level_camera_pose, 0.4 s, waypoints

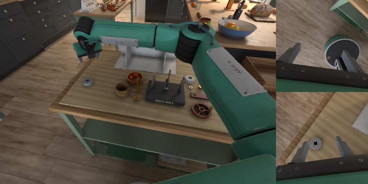R -250 348 577, -31 82 48, 84 0 54, 72. L -488 336 205, 0 100 0, 98 0 21, 110. Base. Camera 527, 0 72 69, 100 0 0
R437587394469582548584500554072 L378584301500600500598500521110 B500500500

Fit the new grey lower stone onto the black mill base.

R424616392463582543575500566072
